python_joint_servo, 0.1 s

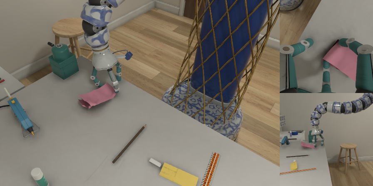R joints 33 5 -29 19 -47 -35 -26, 679 -135 22, -6 18 -98, 99 12 -4, 66, tips 0 -42 147, 36 21 147, -35 20 146. Torso joints 687. Camera 1129 370 618, -56 -46 -69, -64 77 1
arm.servo_j([0.572, 0.090, -0.507, 0.334, -0.824, -0.609, -0.457])
arm.gripper.move(0.066)
arm.move_thumb(0.000, -0.042, 0.147)
arm.move_index(0.036, 0.021, 0.147)
arm.move_middle(-0.035, 0.020, 0.146)
torso.move(0.687)

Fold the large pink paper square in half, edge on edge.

arm.servo_j([0.574, 0.094, -0.505, 0.327, -0.825, -0.610, -0.438])
arm.gripper.move(0.069)
arm.move_middle(-0.038, 0.021, 0.147)
